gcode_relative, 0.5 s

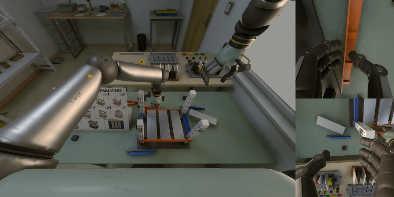R 472 -300 1119, 0 0 -100, 0 100 0, 59, tips 0 -40 145, 23 37 147, 0 37 146, -23 37 146. L 542 -58 778, -8 1 -100, 97 -22 -8, 13, tips 0 17 145, 23 -16 146, 0 -14 147, -23 -15 146. Base. Head 0 52. Camera 131 -2 1417, 62 0 -79, 0 -100 0

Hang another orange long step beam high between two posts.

T1 G91 G1 X0.0 Y0.0 Z0.0 A0.0 B0.0 C0.0 S59.3
T2 G91 G1 X0.2 Y0.1 Z-2.6 A0.0 B0.0 C0.0 S0.1
T2 M100 (thumb) 0.0 -4.6 0.0
T2 M100 (index) 0.0 5.3 0.1
T2 M100 (middle) 0.0 5.6 -0.1
T2 M100 (ring) 0.0 6.9 0.1
